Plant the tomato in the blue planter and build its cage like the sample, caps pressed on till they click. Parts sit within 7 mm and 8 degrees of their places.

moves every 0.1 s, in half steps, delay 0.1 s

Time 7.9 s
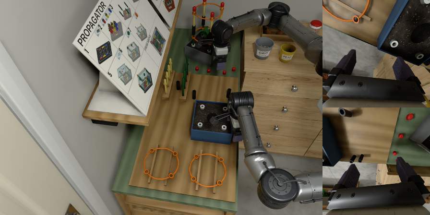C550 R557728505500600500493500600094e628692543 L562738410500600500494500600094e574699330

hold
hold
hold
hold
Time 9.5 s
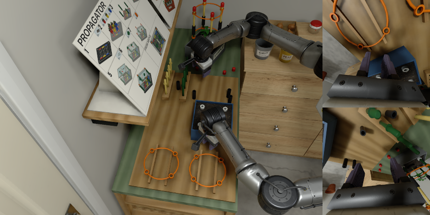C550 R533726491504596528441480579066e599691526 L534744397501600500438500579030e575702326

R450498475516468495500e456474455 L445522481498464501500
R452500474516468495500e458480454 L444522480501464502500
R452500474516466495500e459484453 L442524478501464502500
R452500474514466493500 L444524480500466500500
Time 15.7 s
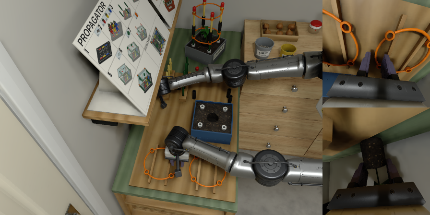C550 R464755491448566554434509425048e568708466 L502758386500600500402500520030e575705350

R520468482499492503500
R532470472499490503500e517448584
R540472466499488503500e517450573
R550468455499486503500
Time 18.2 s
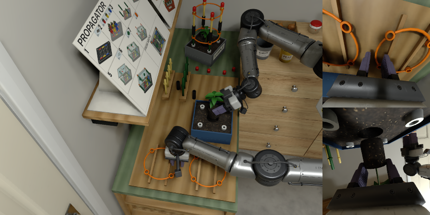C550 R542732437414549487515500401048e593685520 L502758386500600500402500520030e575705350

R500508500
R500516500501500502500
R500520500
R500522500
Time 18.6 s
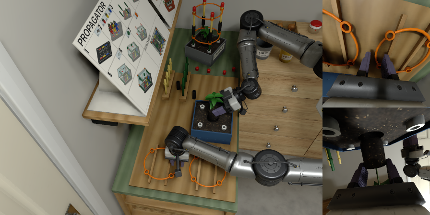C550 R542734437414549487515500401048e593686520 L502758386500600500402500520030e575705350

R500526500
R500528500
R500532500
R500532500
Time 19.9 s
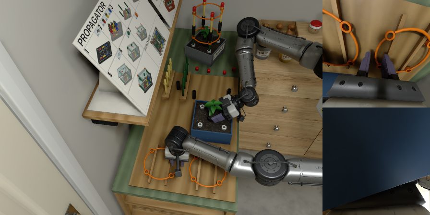C550 R542746437413548487515500401052e591694519 L502758386500600500402500520030e575705350

hold
hold
R508496502
R524488503
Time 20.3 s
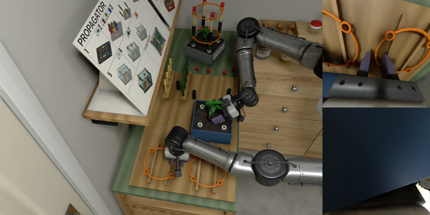C550 R542746437413548487515500401061e591694519 L502758386500600500402500520030e575705350

R536480507501502494500
R542478509502506484500
R540482507502508474500
R538486506504512469500e497464495
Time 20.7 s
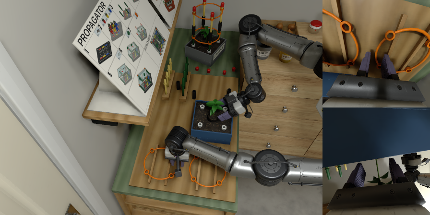C550 R550742438417555489512500401061e593692521 L502758386500600500402500520030e575705350

R530488506503512472500e496464493
R525490505502508477500
R517496518501506480497
R510500544500506478500
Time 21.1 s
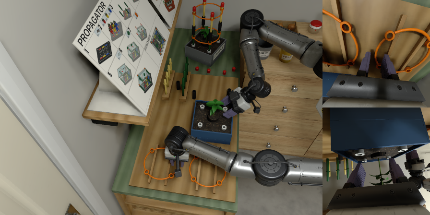C550 R556740441430572496505500400061e594684521 L502758386500600500402500520030e575705350

R498502570499508472500
R486504591498510468500
R470498596497510466500
R454486590497510466497
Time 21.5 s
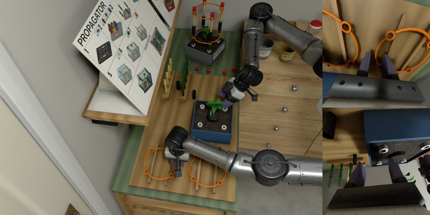C550 R555740456446584499499498400058e605683530 L502758386500600500402500520030e575705350

R437474575498510468500
R422466560497510471497
R416464550499508472500e469472475
R413464543499508472497
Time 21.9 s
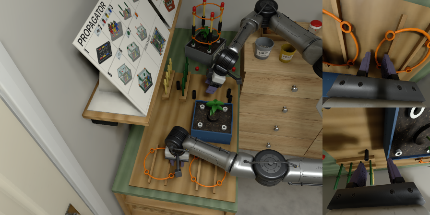C550 R540734472467594500491497400052e610680533 L502758386500600500402500519030e575705350

R409468540499508469500
R407474540499510469497
R413486535499510472500
R432500531500508474497
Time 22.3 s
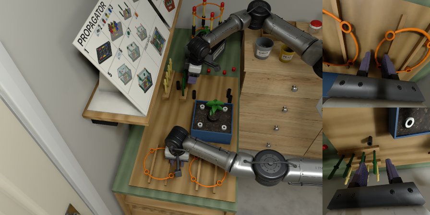C550 R518728481491600500483498401046e594676520 L502758386500600500402500520030e575705350

R457520521500506481500e455508453
R481544510500502493497e476516478
R496558505502500499500e489524495
R501554502503500501497e494520499
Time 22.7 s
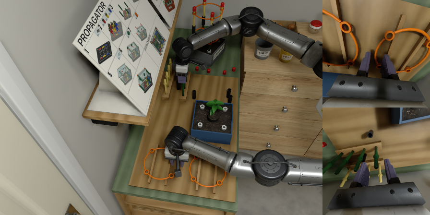C550 R512734484500600499481499402040e588678514 L502758386500600500402500520030e575705350

R502536499
R499516498500500500497
hold
hold
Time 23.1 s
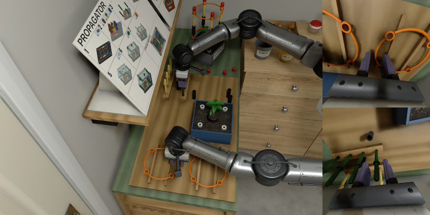C550 R512740484500600500481500402034e588681513 L502758386500600500402500520030e575705350

hold
R500500500500500500466
hold
hold
hold
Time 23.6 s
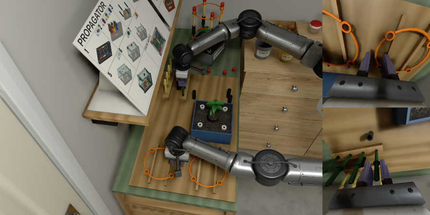C550 R512740484500600500481500402017e587681513 L502758386500600500402500520030e575705350

hold
hold
R500490500
R500474500
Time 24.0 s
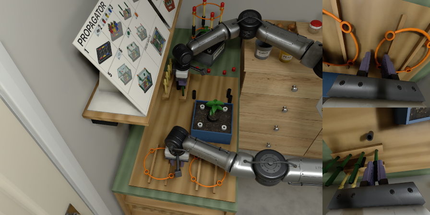C550 R512740484500600500481500402010e587681513 L502758386500600500402500520030e575705350

R503460498500502500500
R508456495500504500500
R527452482500506500500
R551450464500512500500e526470521
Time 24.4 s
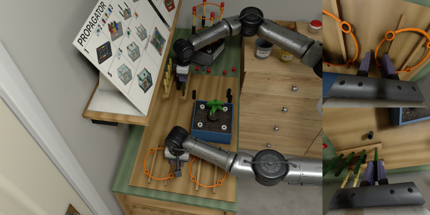C550 R514731483500600500479500402010e589678514 L502758386500600500402500520030e575705350

R570452449500516500500e534466526
R578456444499516498500e533470524
R580458440499514498500e527474518
R581462437499514498500e523476513
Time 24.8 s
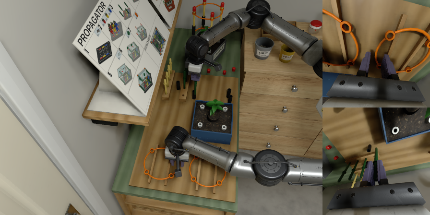C550 R529721472499600500469500405010e595671519 L502758386500600500402500520030e575705350

R583466436499514498500e517478508
R581472435499514498500e511478502
R580478428500512500500e503476493
R575486422500512500500e493476483
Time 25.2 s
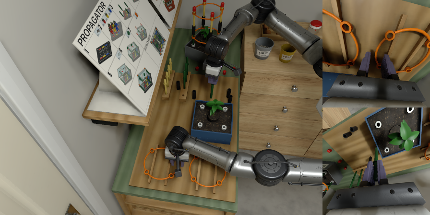C550 R548714456499600500458500409010e599665521 L502758386500600500402500519030e575705350

R562494412499516498500e478476467
R543504402499520498500e462476449
R521512398499524498500e449478430
R497518397499528498500e445480419
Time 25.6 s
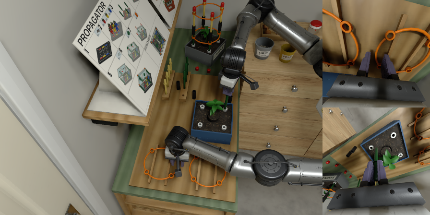C550 R558714439500600500448500415010e595661514 L502758386500600500402500520030e575705350

R482520414500526500500
R479518439500518500500
R485512467498510501500
hold
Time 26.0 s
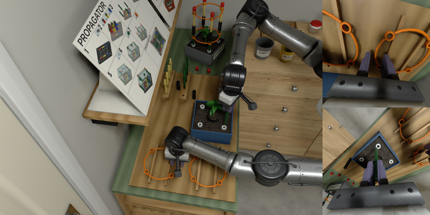C550 R555717422500600500434500425010e584658499 L502758385500600500402500519030e575705350

hold
R498500501
hold
R499504498
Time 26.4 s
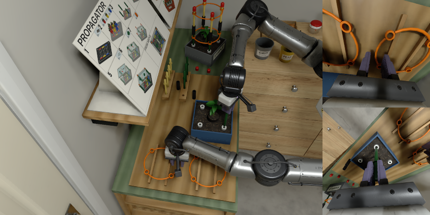C550 R554718422500600500434499425010e583659497 L502758386500600500402500520030e575705350

R499512498502500499500
R497524499
R497532499
R500538500
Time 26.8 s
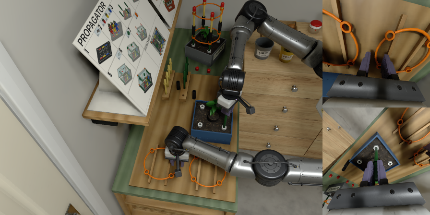C550 R554721421500600500434500425010e582660497 L502758386500600500402500520030e575705350

R500546500
R500546500e492514496
R500540500
R500526500
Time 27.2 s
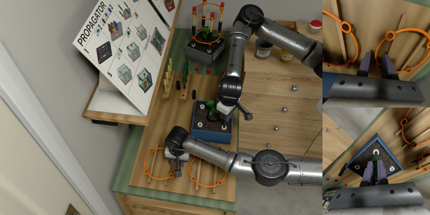C550 R554731422500600500434500425010e581664496 L502758386500600500402500520030e575705350

hold
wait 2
R502504499500500500518
hold
hold
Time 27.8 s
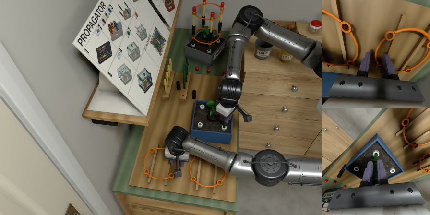C550 R554733422500600501434500425010e580665496 L502758386500600500402500520030e575705350

hold
hold
R498500501
R498490501
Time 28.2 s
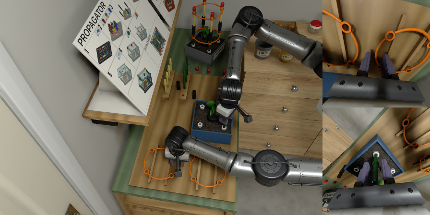C550 R554733421500600500434500425028e580666496 L502758386500600500402500520030e575705350

R500474500
R500454500
R498440504
R484440520500504500504
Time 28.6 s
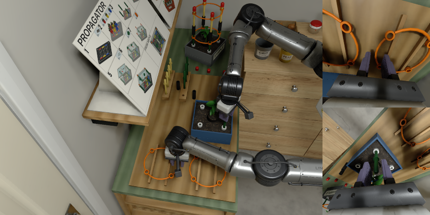C550 R554724422500600500434500425028e582662497 L502758386500600500402500520030e575705350

R464452547500510500500e523484528
R448468570500514500500e525494538
R444484582500516500500e525504541
R444500589500520500500
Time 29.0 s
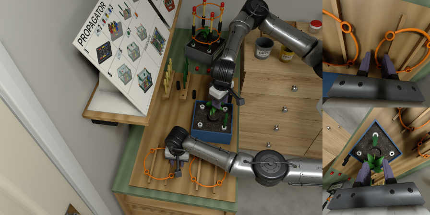C550 R546717433500600500428500430032e585660502 L502758386500600500402500519030e575705350

R449514593500522500500
R454524595500526500500
R461528593500528500500e520520535
R462530595500530500500
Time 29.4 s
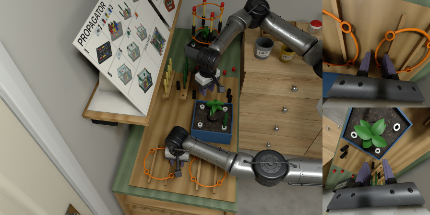C550 R535720453501600499417500444032e590665511 L502758386500600500402500520030e575705350

R463528596501532502500
R463524596503534501500
R460516596502534499500e511514517
R456512596500534500500e507510510
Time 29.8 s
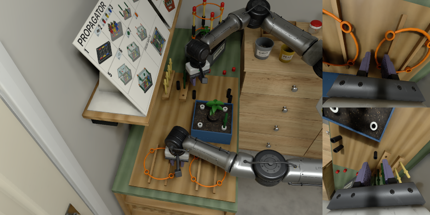C550 R527726474501600500406501466032e594670518 L502758386500600500402500520030e575705350

R452506594501532502500e501512504
R455506585501528502500e494512499
R464508565501524502500e491508494
R476524540500516500500
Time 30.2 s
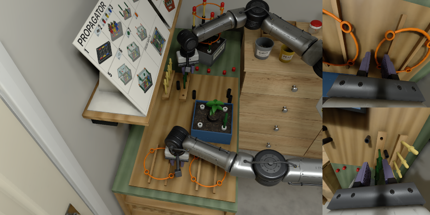C550 R517728493500600500401500489032e594672519 L502758386500600500402500520030e575705350

R488546515
R497554502
R501548497
R502534499
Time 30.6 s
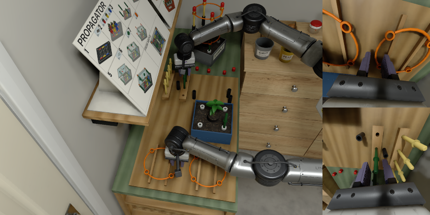C550 R515738497501600500400501493032e592678518 L502758386500600500402500520030e575705350

hold
hold
hold
hold
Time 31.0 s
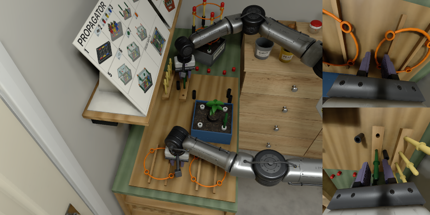C550 R515740497501600500400500493032e592679518 L502758386500600500402500520030e575705350

R500500500500500500468
hold
hold
hold
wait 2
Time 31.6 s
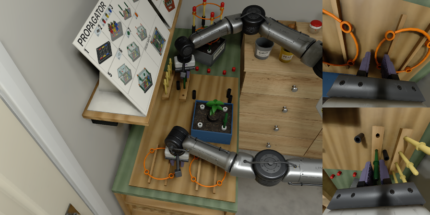C550 R515740497501600500400500493014e592679518 L502758386500600500402500520030e575705350

hold
hold
R500498500
R500482500
R500464500
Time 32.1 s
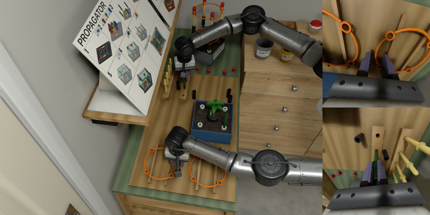C550 R515740497501600500400501493010e592679518 L502758386500600500402500520030e575705350

R508452495500504500500e509474503
R520448487500506500500e518468510
R543446467500512500500
R561448448500518500500
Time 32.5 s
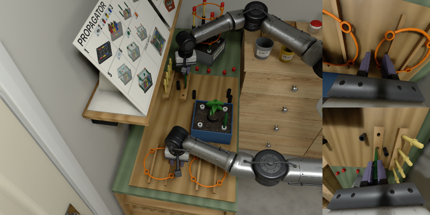C550 R517730495500600500400500495010e595674519 L502758386500600500402500520030e575705350

R557450427500518500500
R540456412499518498500e500468488
R520462399499520498500e481464467
R506470393500524500500e466468453
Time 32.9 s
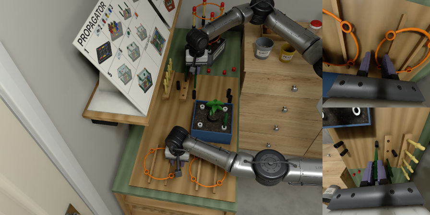C550 R528720481500600500400500509010e599668521 L502758386500600500402500520030e575705350

R500480390500526500500e459474445
R500488390500526500500e458476439
R500496390500526500500e457480435
R500502390500524500500e459484434
